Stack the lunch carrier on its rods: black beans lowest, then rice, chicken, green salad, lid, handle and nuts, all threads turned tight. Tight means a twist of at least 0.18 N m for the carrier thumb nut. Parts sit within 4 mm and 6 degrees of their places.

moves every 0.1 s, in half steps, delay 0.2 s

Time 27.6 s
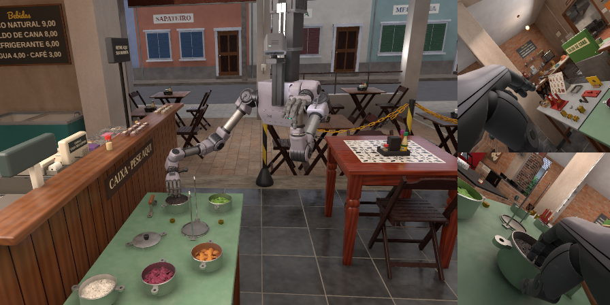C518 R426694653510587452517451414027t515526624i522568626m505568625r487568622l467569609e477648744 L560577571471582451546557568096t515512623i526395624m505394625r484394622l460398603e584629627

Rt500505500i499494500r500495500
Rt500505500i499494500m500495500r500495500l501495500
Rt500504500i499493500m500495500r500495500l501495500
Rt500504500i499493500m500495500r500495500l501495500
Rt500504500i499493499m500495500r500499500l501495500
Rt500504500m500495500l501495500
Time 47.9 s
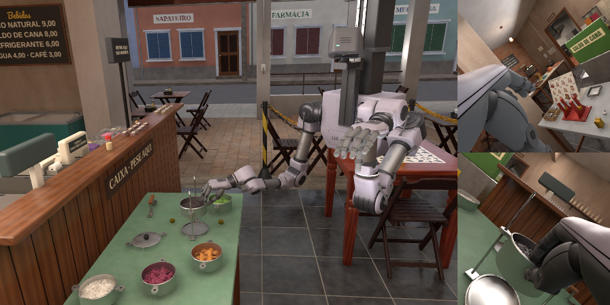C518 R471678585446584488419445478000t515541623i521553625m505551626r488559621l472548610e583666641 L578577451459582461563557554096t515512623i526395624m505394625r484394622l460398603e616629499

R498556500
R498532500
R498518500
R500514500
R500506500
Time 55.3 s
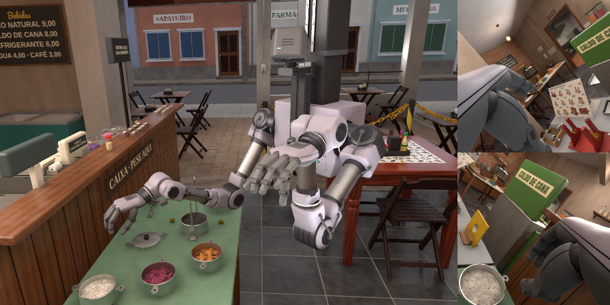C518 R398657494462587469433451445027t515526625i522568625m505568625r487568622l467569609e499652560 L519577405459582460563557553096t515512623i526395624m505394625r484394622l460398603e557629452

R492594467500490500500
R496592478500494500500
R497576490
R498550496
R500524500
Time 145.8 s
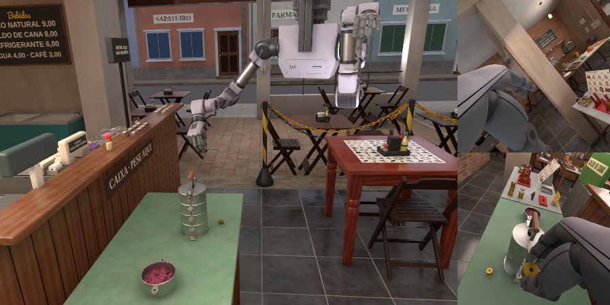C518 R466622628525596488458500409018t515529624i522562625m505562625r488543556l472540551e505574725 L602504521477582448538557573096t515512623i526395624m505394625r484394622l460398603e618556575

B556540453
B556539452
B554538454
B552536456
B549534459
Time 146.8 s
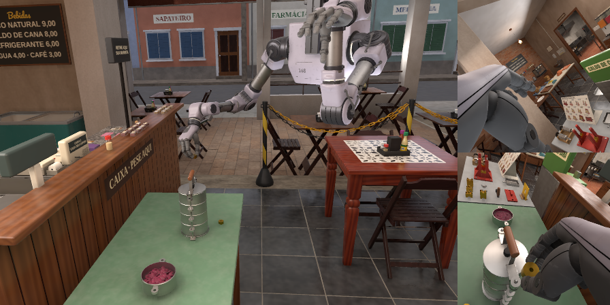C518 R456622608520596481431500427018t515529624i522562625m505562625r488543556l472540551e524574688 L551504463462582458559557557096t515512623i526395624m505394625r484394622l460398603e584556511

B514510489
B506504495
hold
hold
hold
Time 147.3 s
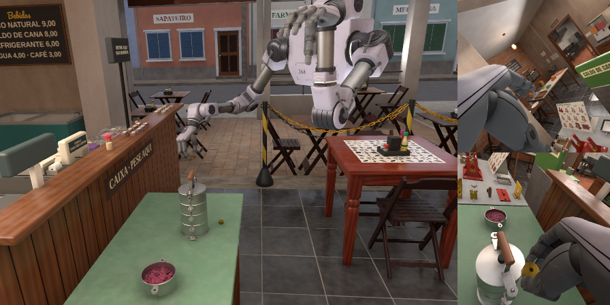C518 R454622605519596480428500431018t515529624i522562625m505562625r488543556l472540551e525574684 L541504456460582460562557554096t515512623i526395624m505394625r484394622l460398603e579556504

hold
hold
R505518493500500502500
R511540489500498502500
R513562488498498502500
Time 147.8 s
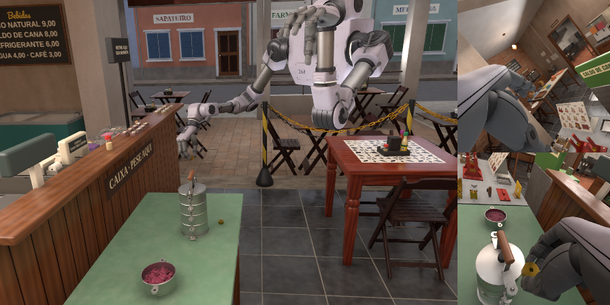C518 R454623605518596480428500431018t515529624i522562625m505562625r488543556l472540551e526576682 L541504456459582460562557554096t515512623i526395624m505394625r484394622l460398603e579556504

R506572495
R502566498
R500544498
R500522500
hold
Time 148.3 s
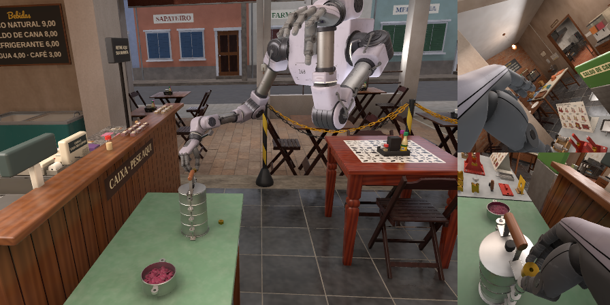C518 R456640603518596479428498430018t515529624i522562625m505562625r488543556l472540551e532583674 L541504456460582460562557554096t515512623i526395624m505394625r484394622l460398603e579556504

hold
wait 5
R500500502
R500504502502500500500
R500508500
R500510498
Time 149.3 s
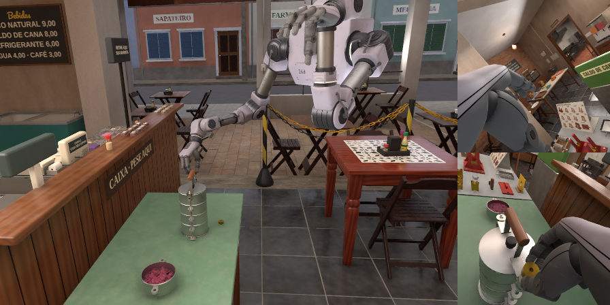C518 R456641604518596480428499430018t515529624i522562625m505562625r488543556l472540551e532583673 L541504456459582460562557554096t515512623i526395624m505394625r484394622l460398603e579556504

R498510500
R498508500
R500508500
R500510500
R500508500
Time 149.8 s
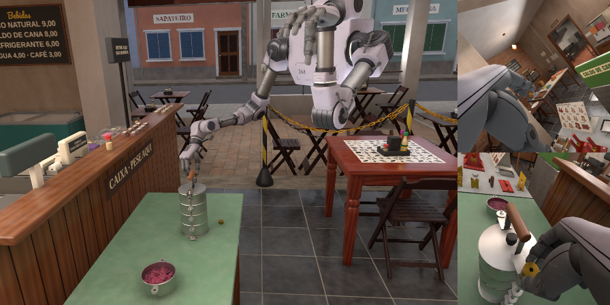C518 R456644604518596480428499430018t515529624i522562625m505562625r488543556l472540551e533584672 L541504456459582460562557554096t515512623i526395624m505394625r484394622l460398603e579556504

hold
Rt501517495m500492497
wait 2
R500502502502520500500t502521493i499491497m500490496
R500502502502542500500t502523492m500489495
R502502502500566500500
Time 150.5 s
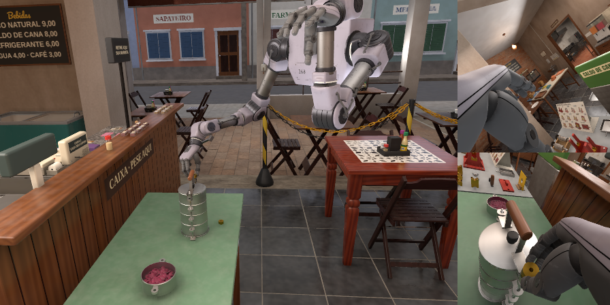C518 R456644604517597480424500435018t515529624i522562625m505562625r488543556l472540551e535585671 L541504456459582460562557554096t515512623i526395624m505394625r484394622l460398603e579556504

R504502502500586500500
R504502502500596500500
R504502502502598500500
R504502500502604502500
R506502497502610502500
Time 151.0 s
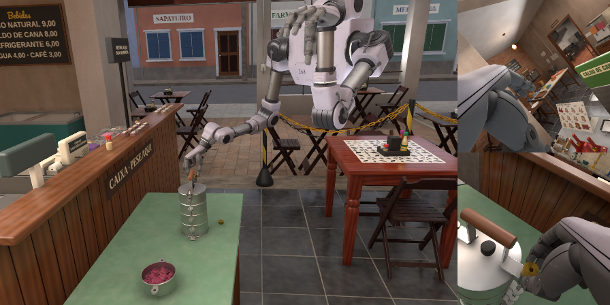C518 R456644604499596474400501506017t515530624i522562625m505562625r488543556l472540551e551593657 L541504456459582460562557554096t515512623i526395624m505394625r484394622l460398603e579556504

R504502498502608502500
R504502498502606500500
R504500498502586500500
R502500498502566500500
R502500498502538500500
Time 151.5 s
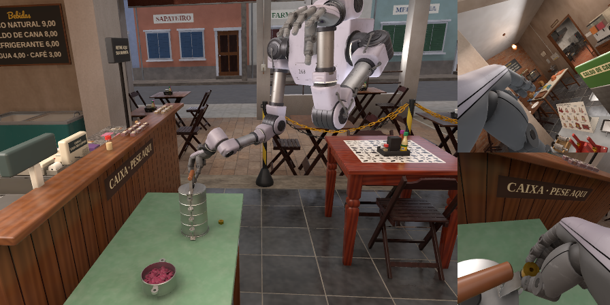C518 R456644604478597486447500585017t515530624i522562625m505562625r488543556l472540551e551594631 L541504456459582460562557554096t515512623i526395624m505394625r484394622l460398603e579556504

R500500500502514500500
hold
hold
R500502500498478500500t501511497i500495499m500494498
R500502502496450500500t500499500i500499500m500499500
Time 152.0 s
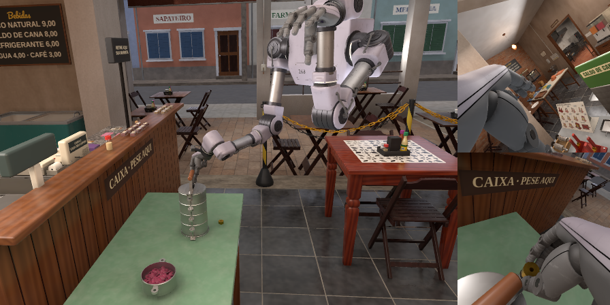C518 R456644604476597491462499593017t514530624i522562625m505562625r488543556l472540551e548593626 L541504456459582460562557554096t515512623i526395624m505394625r484394622l460398603e579556504

R500502502496424500500i500501500m500501500
R498502502498404500500
R498502504498394500500t499500500i500501500m500501500
R496500502498392500500t500499500i500501500m500501500
R496498500498396500500t500498500i500502500m500503500
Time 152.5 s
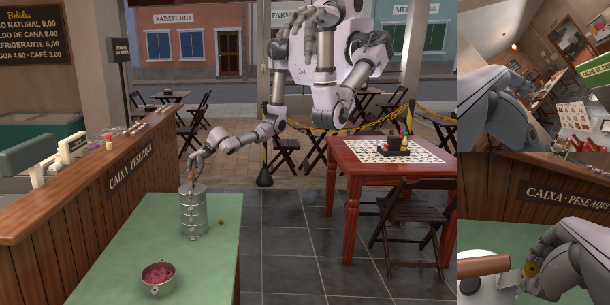C518 R456645604489596476410501543021t514528624i522565626m505564625r488543556l472540551e555595646 L541504456460582460562557554096t515512623i526395624m505394625r484394622l460398603e579556504

R498498500498400500500t500498500i500501499
R496498500498402500500
R494498499498404500500r500499503l500499502
R496496498498408500500
R498496500498416498500r500498503l500499503
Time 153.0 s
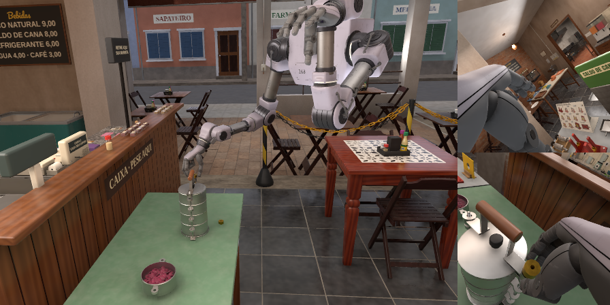C518 R456645604511596476408501461026t514526624i522567625m505567625r488543556l472540551e545589666 L541504456460582460562557554096t515512623i526395624m505394625r484394622l460398603e579556504

R498496498498446498500r500498504l500499504
Rr500499504l500499504
Ri500500501r500499504l500499504
Rt501500500r500500504l500499503
Rt501502500m500498500l500499503
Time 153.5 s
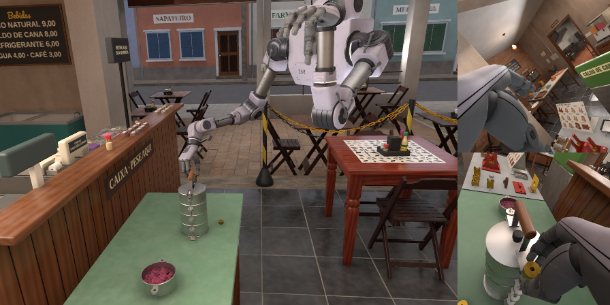C518 R456645604522596483437501422026t514526624i522567625m505567625r489541563l473538557e529583671 L541504456460582460562557554096t515512623i526395624m505394625r484394622l460398603e579556504

R500500500498504500500t500505500i500497500m500495500r500500502
R500498500498512500500t500505500i499494500m500495500
R502500502500530500500t500505500m500499500
R502500502500550500500t501506498i500497499m500497498l500500499
R504502502500572500500t502513496i500495498m500493497r500500497l500500497
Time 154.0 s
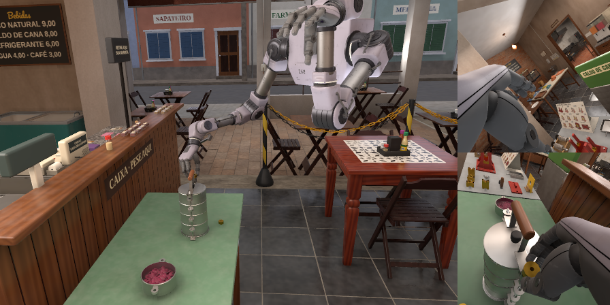C518 R456644604520596480429500430020t515529625i522564626m505564626r489540566l473537560e532584671 L541504456459582460562557554096t515512623i526395624m505394625r484394622l460398603e579556504

R504502502502590500500t502518494i499492497m500490496
R504500502502596500500t502518494i499491497m500490496r500500497l500500497
R504500500500598502500t502519493i499490496m500489495r500500497l500500498
R504500500502604502500l500500498
R504500500502610500500r500500497l500500498
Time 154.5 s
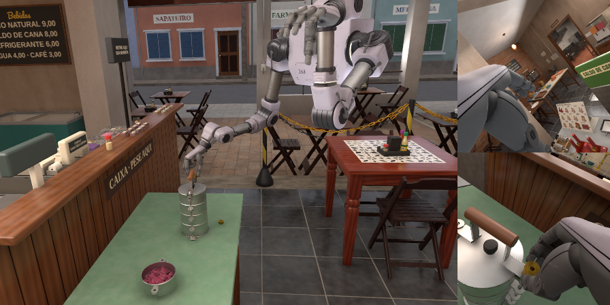C518 R456645603500596472400501503017t515531624i522563625m505564625r489540562l473538556e551592659 L541504456459582460562557554096t515512623i526395624m505394625r484394622l460398603e579556504

R504500498502612500500r500501497l500500498
R504500498502608500500
R502498498502590500500t502519493r500501497l500501498
R502498498502570500500t501516495i499492498m500491497
R502498500500538500500t501514496i499493498m500492497r500501498l500501498
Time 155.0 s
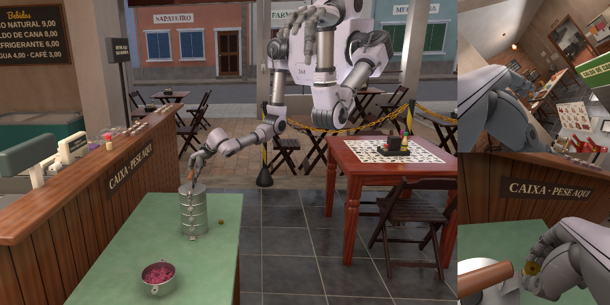C518 R456645603477596485447500585017t515531624i522563625m505564625r488541558l473538553e552594631 L541504456459582460562557554096t515512623i526395624m505394625r484394622l460398603e579556504

Rt501513496i500494498l500501499
R500498502500502498500r500501499
Rt502516495i499493498m500491497l500501499
Rt503518494i499491497m500490496l500501499
R500498500502496500500t502511497i500495499m500493498
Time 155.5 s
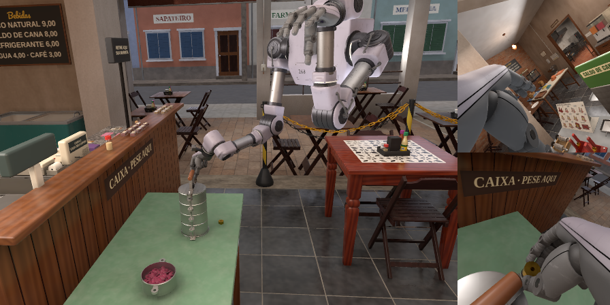C518 R456645603475596489462501593018t514531624i522563625m505564625r488543556l472539551e549593627 L541504456459582460562557554096t515512623i526395624m505394625r484394622l460398603e579556504

R500498502502476500500t500504499i500498499m500498499l500500501
R500498504500452500500t499500500i500501500m500501500l500499501
R500498504500426500500t499499500
R498500504500404500500i500501500m500501500
R499500506500392500500t500499500i500501500m500501500
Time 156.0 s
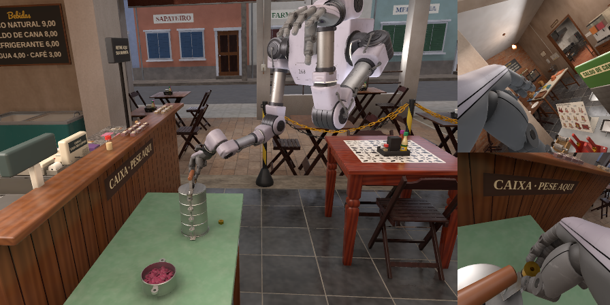C518 R456645603480596482434500575021t515529624i522564625m505565625r488543555l472539552e553595635 L541504456459582460562557554096t515512623i526395624m505394625r484394622l460398603e579556504

R496498504498392500500m500502500
R496498500498394500500m500501500
R496498500498402500500
R496498500498402500500
R496498500498404498500
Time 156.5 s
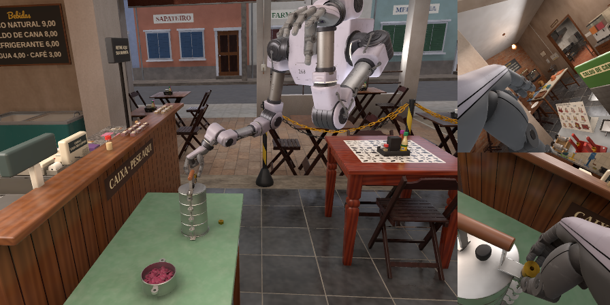C518 R457645604501597474400500496023t515528624i522566625m505567625r488543555l472539552e552593657 L541504456460582460562557554096t515512623i526395624m505394625r484394622l460398603e579556504

R496498498498406498500
R496498498498416498500
R498496498498448498500
hold
R502500500500496500500
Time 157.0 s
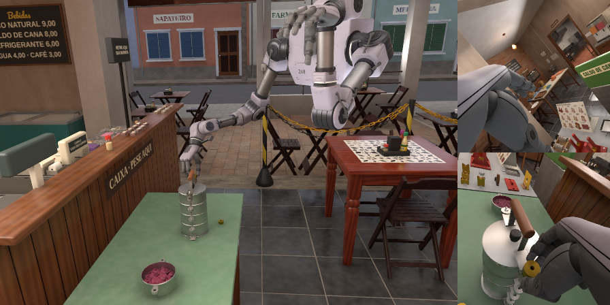C518 R456645604521596483435500424023t515528624i522566625m505567625r488543555l472539552e532584671 L541504456459582460562557554096t515512623i526395624m505394625r484394622l460398603e579556504

hold
hold
R500502500498506498500t500501500i500499500m500498500r500497511l500498508
R498502498498512498500t500505500i500496500m500495500
R500502500498528498500
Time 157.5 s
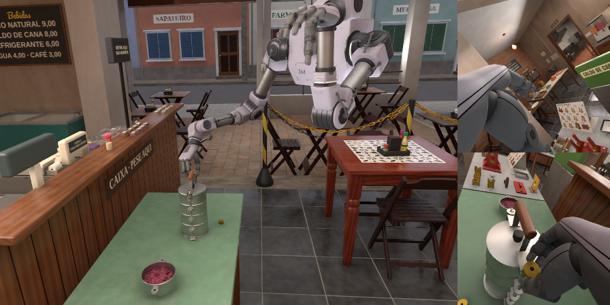C518 R456644604521596483438500422023t515528624i522566625m505566625r488543556l473539552e529583671 L541504456459582460562557554096t515512623i526395624m505394625r484394622l460398603e579556504

R502500500500550500500t501504499i500499499m500499499
R504502502502572500500t502513496i500496498m500496497r500501498l500501498
R504502500500592500500t503520493i499492497m500492496r500500497l500500497
R504500498500600502500t503521492i499490497m500491496r500500497
R504500498502600502500t503521493m500490497r500500497l500500498
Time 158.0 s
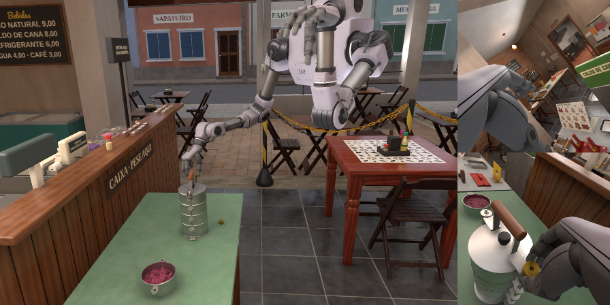C518 R456645604511596474406501466018t515530624i522564625m505564624r489540564l473538558e544589667 L541504456459582460562557554096t515512623i526395624m505394625r484394622l460398603e579556504

R502500496502606502500i499490497r500500497l500500498
R502500496502608500500r500500497l500500498
R501500494502612500500r500500497l500500498
R501500494502610500500
R499498494502590502500m500491496r500501497l500501498
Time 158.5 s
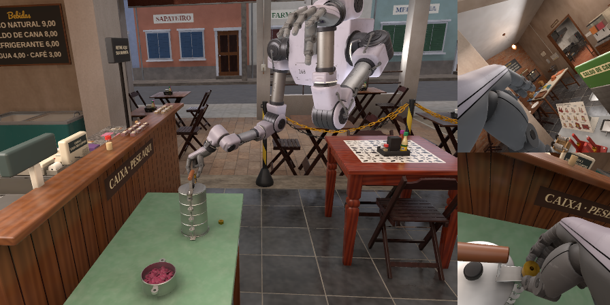C518 R457645604487596475415502552018t514531624i522564625m505563625r489540560l473537555e555595647 L541504456460582460562557554096t515512623i526395624m505394625r484394622l460398603e579556504

R500498496502568500500
R500498498502540500500
R498498498r500501499l500501499
hold
hold
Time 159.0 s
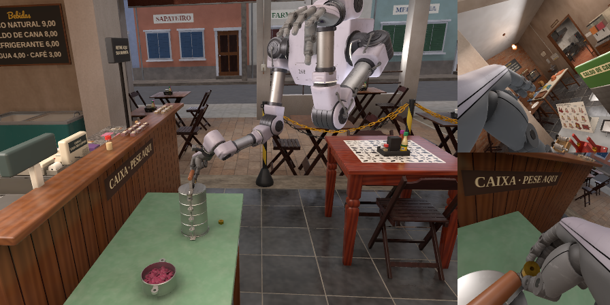C518 R457645603475596489462501592018t514531624i522564625m505563625r488541557l473538553e549594627 L541504456460582460562557554096t515512623i526395624m505394625r484394622l460398603e579556504

R496498500500478500500t503516495i499493498m500493497r500501500l500501499
R496498502500452500500t501505498i500497499m500497499r500501500l500500499
R496498504500424500500t500499500i500499500m500501500r500499500l500499500
R494500505500404500500i500501500r500499500l500499501
R496500502500396500500t499500500m500501500
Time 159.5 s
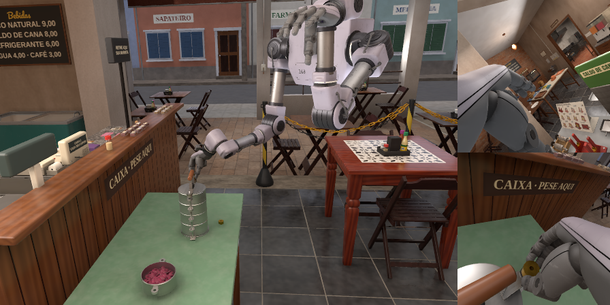C518 R456645604480596482433500574020t514529624i522565625m505564625r488542556l472539551e553595635 L541504456460582460562557554096t515512623i526395624m505394625r484394622l460398603e579556504

R496498502498396500500t499500500i500501500m500501500
R496498502498396500500t500499500i500501500m500501500
R496500502498400500500m500501500
R496500500498402498500i500499500
R496500500498404498500
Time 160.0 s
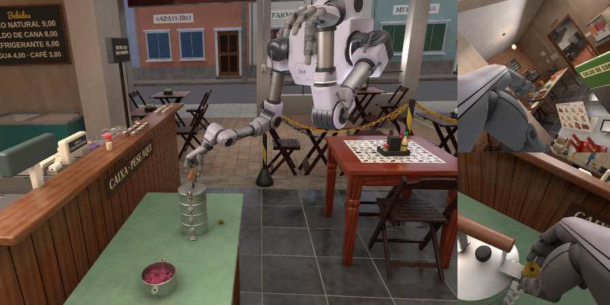C518 R456645604501596473400500496023t514528624i522566625m505566625r488542556l473539552e552593657 L541504456460582460562557554096t515512623i526395624m505394625r484394622l460398603e579556504

R496500500500410498500
R498500500500418498500t500499500r500499502l500500501
R498498498498448498500
R500498500498482498500r500500502l500500501
hold
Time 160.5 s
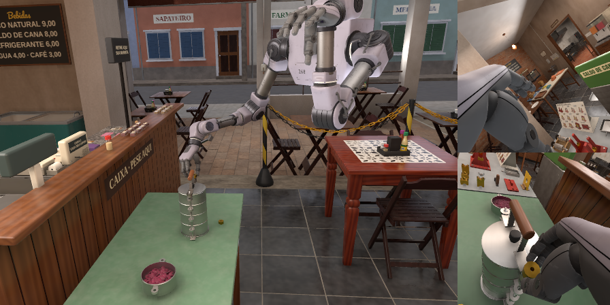C518 R456644604520596483435500424024t514527624i522565625m505566625r488541557l473539553e532584671 L541504456459582460562557554096t515512623i526395624m505394625r484394622l460398603e579556504

Ri500501500r500500502l500499502
Rt501501500i500500501m500499500r500499508l500499506
R500502502500504498500t501505500i500496500m500495500
R502504502500512498500l500500504
R502504502502530498500t500504500i500499500m500499500r500500501
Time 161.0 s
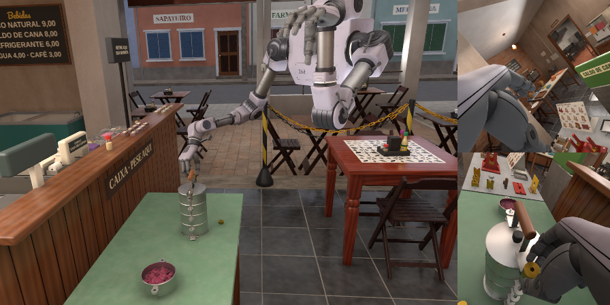C518 R456644604522596482437500423022t515528624i522565626m505565625r489540565l473538558e529583671 L541504456459582460562557554096t515512623i526395624m505394625r484394622l460398603e579556504

R504502502502548500500t501507498i500496498m500497498r500500499
R506502501502572500500t502515495i499491497m500493496r500500497l500500498
R506502501500592500500t503521492i499487496m500489495
R506502499500600502500t503520493r500500497l500500497
R506500499502598502500r500500497
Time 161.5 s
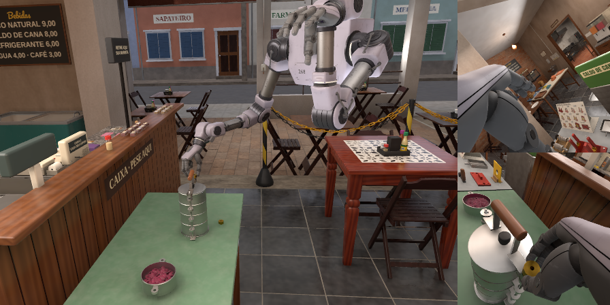C518 R456645604511596474406502467018t515531624i522564625m505564625r489540564l473538558e544589667 L541504456459582460562557554096t515512623i526395624m505394625r484394622l460398603e579556504

R506500497502606502500i499487496l500500498
R504500498502610500500r500500497l500500498
R504500498502612500500
R504500496502610502500r500501497l500501498
R504500496504592502500
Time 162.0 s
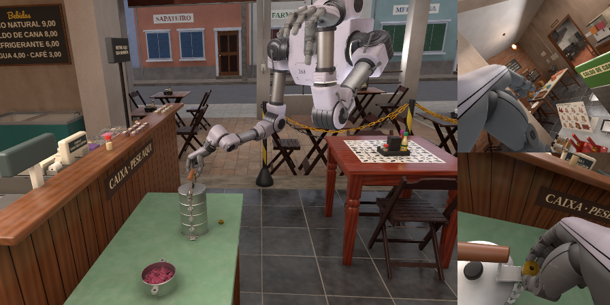C518 R456645604487596476414502551017t515531624i522564625m505563624r489540560l473538555e555595648 L541504456459582460562557554096t515512623i526395624m505394625r484394622l460398603e579556504

R502500496504570500500m500491497r500501498l500501498
R500500498502538500500
R500498500r500501498l500501498
hold
R500500500
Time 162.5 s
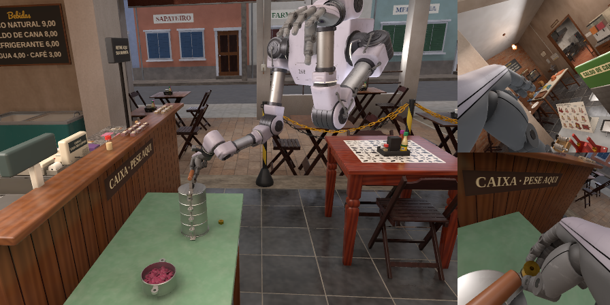C518 R456645603475596489461500592017t515531624i522564625m505563625r488541557l473539552e549593627 L541504456459582460562557554096t515512623i526395624m505394625r484394622l460398603e579556504

R500500500500498500500t502515495i499491497m500493497r500501500
R500500502500478500500t501505499i500497499m500498499r500500501
R498500504500452500500t500499500i500501500m500501500
R496500504500426500500r500499500
R496500504498404500500t499500500i500501500m500501500
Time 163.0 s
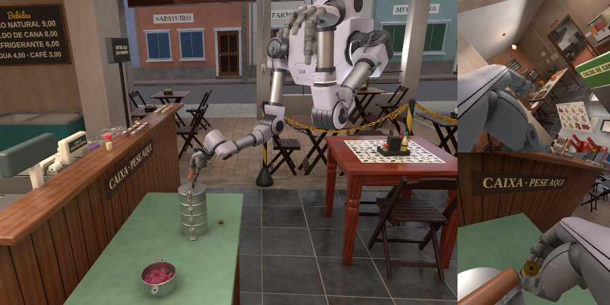C518 R456645604477596487450500587019t515530624i522564625m505563625r488542556l472540551e550594629 L541504456459582460562557554096t515512623i526395624m505394625r484394622l460398603e579556504

R496500504498394500500t499500500m500501500
R496498502498394500500t500499500i500502500m500502500
R496498500498396500500m500502500
R496498500498400500500t500499500i500501500
R494498501498402500500r500499503l500499502
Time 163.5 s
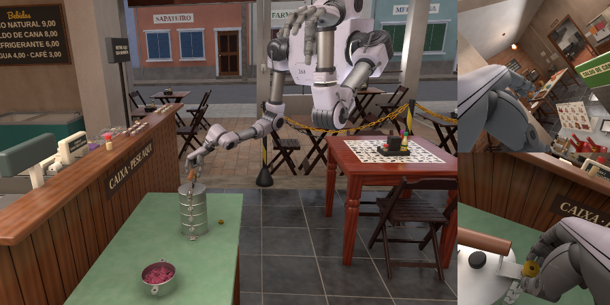C518 R456645604497596474401501514023t515528624i522567625m505565625r488542556l472540551e554594653 L541504456459582460562557554096t515512623i526395624m505394625r484394622l460398603e579556504

R494498499498406498500
R496498498498408498500l500499503
R496498498498416498500r500500504l500499504
R498496498498450498500t500499500r500499505l500499505
R498496500498482498500r500499505
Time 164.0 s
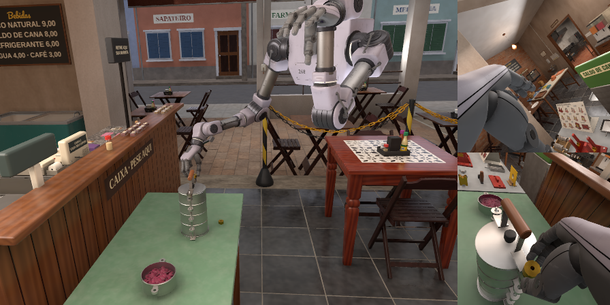C518 R456645604520596482432501426025t515527624i522567625m505567625r489541560l473538555e531584671 L541504456460582460562557554096t515512623i526395624m505394625r484394622l460398603e579556504

R502502502m500501500r500500503
Rr500500502l500500501
Rt500501500i500498500m500498500r500500502l500500501
R502500500500506500500t500504500i499495500m500495500l500500501
R502500500500512500500i499495500
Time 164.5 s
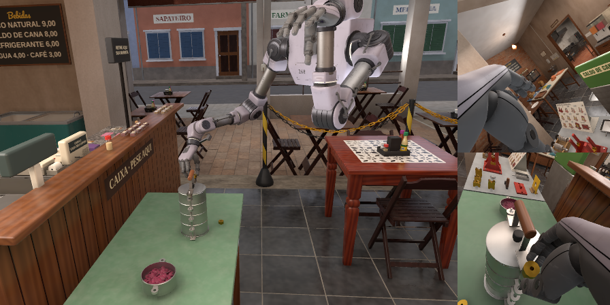C518 R456645604522596483438500421025t515527624i522567625m505567625r489540565l473538559e529583671 L541504456459582460562557554096t515512623i526395624m505394625r484394622l460398603e579556504

R502502502502530500500t500504500i500499500m500500499
R502502504502550500500t501503499i500497499m500497499
R504502504500572500500t502511497i499492498m500494498r500501498l500500498
R504502502500590502500t502518494i499487496m500490497r500500497
R506500499500598502500t503520493i499486495m500490496r500500497l500500497
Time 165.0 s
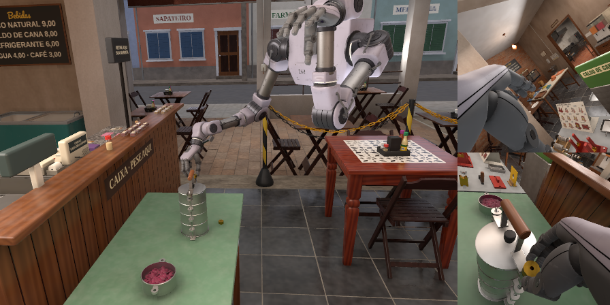C518 R456645604515596476414501450019t515531624i522565626m505564625r489540566l473538559e539587670 L541504456459582460562557554096t515512623i526395624m505394625r484394622l460398603e579556504

R506500497502602502500t503521493i499486495r500500497
R506500497502604500500m500490496r500500497l500500498
R506500495502608500500m500491497r500500497l500500498
R504500496502610502500r500500497l500500498
R504500496502610502500
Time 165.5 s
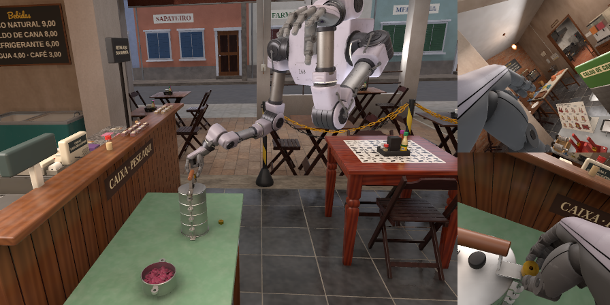C518 R456645604490596475409501542017t514531624i522564625m505562625r489540561l473538555e555595647 L541504456459582460562557554096t515512623i526395624m505394625r484394622l460398603e579556504

R502500496502592502500t503519493i499487496m500492497r500501497l500501498
R500498496502568500500t503518494i499488496m500493497l500501498
R500498498502538500500
Rt503517495i499489497r500501499l500501498
Rt503514496i499490497m500495498
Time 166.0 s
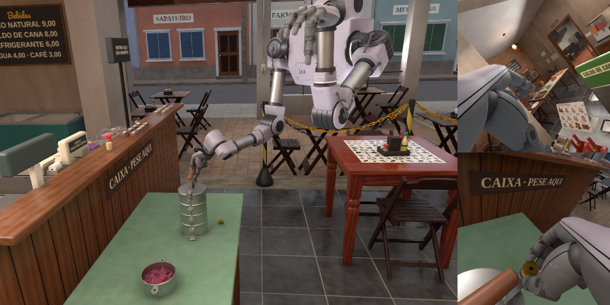C518 R456645604475596489459500591017t514531624i522564625m505562625r488541557l473539553e550594628 L541504456459582460562557554096t515512623i526395624m505394625r484394622l460398603e579556504

Rt503511497i499492498m500497499r500501499l500501499
R498500500500496500500t502509498i499494498
R496500500500476500500t500503499i500498499m500499499
R494500503500452500500t499500500i500501500m500500499r500499501
R494500503498426500500m500501500
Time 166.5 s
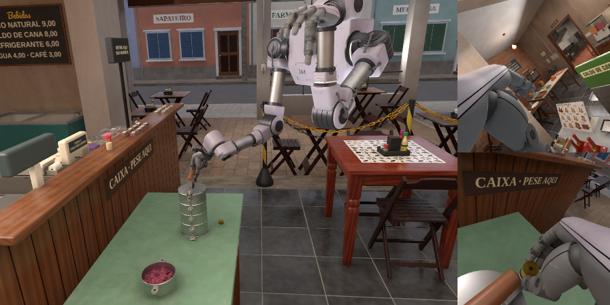C518 R456645604476596488455500589018t514530624i522564625m505562625r488542556l472540551e550594629 L541504456459582460562557554096t515512623i526395624m505394625r484394622l460398603e579556504

R496500504498404500500t500499500i500501500
R496500504500396500500i500501500m500501501
R496498502500394500500t500498499i500502500m500503500
R496498500498398500500i500502500
R496500502498402498500
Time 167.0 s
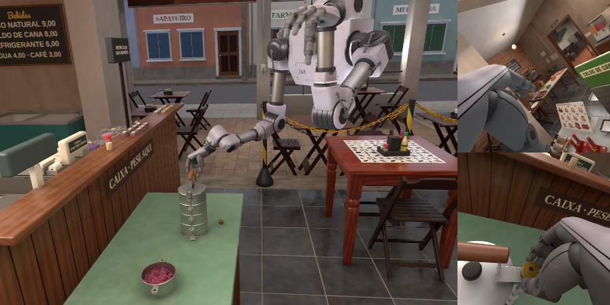C518 R456645604492596475405500533023t514527624i522566626m505564625r488541557l472540551e555595647 L541504456460582460562557554096t515512623i526395624m505394625r484394622l460398603e579556504

R496500502498404498500t501500500m500501500r500499503l500499503
R496498500498404498500t501500501r500499505l500499504
R496498498498408498500r500499506l500499504
R496500498498416498500r500500505l500499505
R498498498498448498500r500500504l500499504
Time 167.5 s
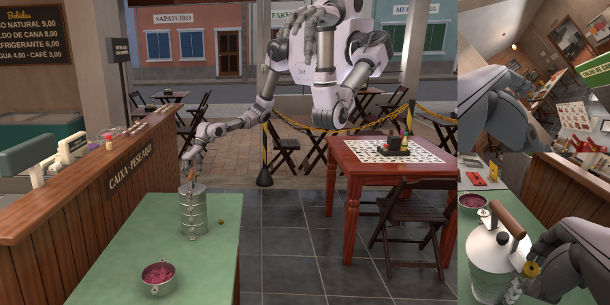C518 R456645604517596479422500437026t515526624i522568626m505567625r489540562l473539555e535585671 L541504456459582460562557554096t515512623i526395624m505394625r484394622l460398603e579556504

Rl500499503
R502502500500498498500l500500502
Rr500500501l500500501
hold
Rt500502500i500497500m500499500
